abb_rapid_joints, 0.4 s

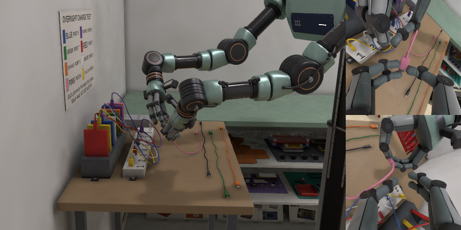R joints 41 -4 48 43 -84 -53, 634 -33 1037, 5 72 -70, 58 54 61, 20, tips 0 -19 146, 12 18 147, -12 18 147. L joints 36 -8 50 40 -86 27, 586 -5 1003, -4 -72 -70, -90 -28 34, 8, tips 0 13 129, 12 -14 131, -12 -9 130. Torso joints 909. Base. Camera 935 1130 1398, -27 -92 -27, -96 28 1
T_ROB_R: MoveAbsJ [41.2,-3.9,47.8,42.9,-84.3,-53.4], vmax, fine, tool0;
T_ROB_R: g_MoveTo 19.8;
T_ROB_R: Set_thumb [0.0,-18.9,145.9];
T_ROB_R: Set_index [11.5,18.0,146.7];
T_ROB_R: Set_middle [-11.5,18.0,146.8];
T_ROB_L: MoveAbsJ [35.8,-7.8,50.4,39.7,-86.0,26.9], vmax, fine, tool0;
T_ROB_L: g_MoveTo 7.8;
T_ROB_L: Set_thumb [0.0,13.2,129.2];
T_ROB_L: Set_index [11.5,-13.8,131.1];
T_ROB_L: Set_middle [-11.5,-9.4,129.9];
Set_torso [908.5];
Set_base [0.0,0.0,0.0];

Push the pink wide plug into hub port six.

T_ROB_R: MoveAbsJ [34.3,-4.9,59.4,40.8,-87.5,-49.7], vmax, fine, tool0;
T_ROB_R: g_MoveTo 19.3;
T_ROB_R: Set_thumb [0.0,-18.4,145.5];
T_ROB_R: Set_index [11.5,17.7,146.9];
T_ROB_R: Set_middle [-11.5,17.7,147.0];
T_ROB_L: g_MoveTo 0.0;
T_ROB_L: Set_thumb [0.0,5.3,124.3];
T_ROB_L: Set_index [11.5,-2.3,124.9];
T_ROB_L: Set_middle [-11.5,-7.4,128.9];
